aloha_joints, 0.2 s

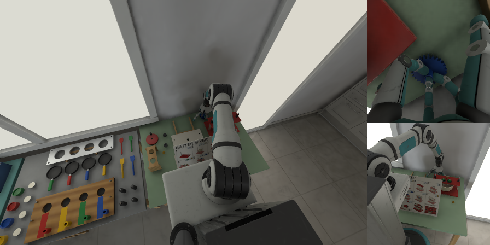R joints 20 79 61 0 39 -16, 664 -224 814, 0 0 -100, 100 -9 0, 13, tips 0 -14 132, 107 -35 134, 9 12 132, -9 12 132, -107 -35 134. Torso joints 860. Base. Camera 13 165 1794, 54 -16 -83, -28 -96 0
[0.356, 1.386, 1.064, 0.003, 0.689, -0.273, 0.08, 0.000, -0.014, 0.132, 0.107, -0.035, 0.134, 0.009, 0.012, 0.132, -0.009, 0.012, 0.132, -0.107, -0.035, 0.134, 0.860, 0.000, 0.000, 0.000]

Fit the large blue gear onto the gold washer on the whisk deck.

[0.358, 1.310, 1.131, 0.003, 0.698, -0.266, 0.00, 0.000, -0.006, 0.126, 0.101, -0.033, 0.139, 0.004, 0.006, 0.127, -0.005, 0.007, 0.127, -0.101, -0.033, 0.139, 0.860, 0.000, 0.000, 0.000]
